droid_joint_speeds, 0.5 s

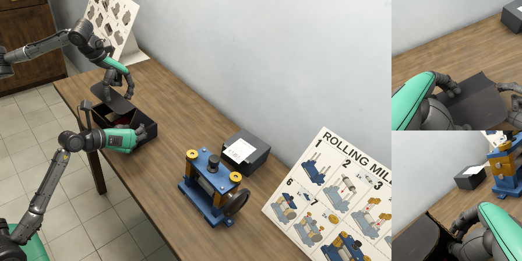R joints 30 13 -17 114 -12 -64 101, 651 -148 907, 73 51 -45, 57 -82 0, 6, tips 16 35 124, 24 58 125, 6 55 123, -10 43 56, -22 42 51. L joints 94 2 -52 60 52 -93 58, 639 -60 983, -24 -29 -93, -96 -9 28, 56, tips 15 -11 124, 24 -82 125, 6 -83 125, -10 -40 66, -21 -39 59. Torso joints 170. Base. Camera 334 -767 1559, 49 53 -69, 78 -63 7

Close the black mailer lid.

[-0.19, 0.10, 0.12, 0.30, 0.10, -0.08, -0.06, 0.43, -0.003, -0.045, 0.002, 0.000, 0.049, 0.000, 0.000, 0.051, 0.003, 0.001, -0.006, 0.017, 0.001, -0.005, 0.014, 0.04, -0.04, -0.10, 0.02, -0.09, -0.04, -0.02, 0.43, -0.001, -0.001, 0.002, 0.000, 0.000, 0.000, 0.001, 0.002, 0.002, 0.000, 0.000, 0.000, 0.000, 0.000, 0.000, 0.000, 0.000, 0.000, 0.000]
